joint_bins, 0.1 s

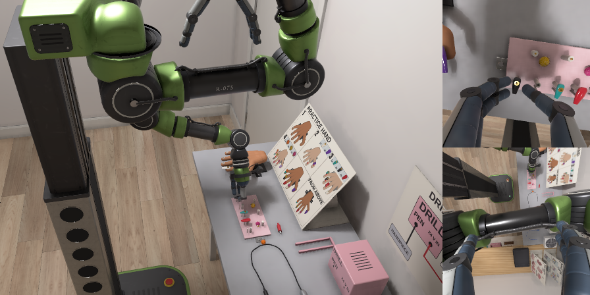R joints -5 81 125 -4 115 2, 276 -198 1628, 0 0 -100, 100 0 0, 126, tips 0 -75 146, 12 74 147, -12 74 147. L joints -11 0 76 39 -71 92, 439 95 827, -1 5 -100, 5 -100 -5, 18, tips 0 18 145, 12 -17 146, -12 -17 147. Torso joints 808. Base. Camera 88 -982 2021, 19 74 -65, 98 -22 3

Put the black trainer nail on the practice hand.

128 128 128 128 128 128 255 128 128 128 128 128 128 128 128 128 128 128 127 128 129 127 37 128 128 128 128 128 128 128 128 128 128 128 128 128
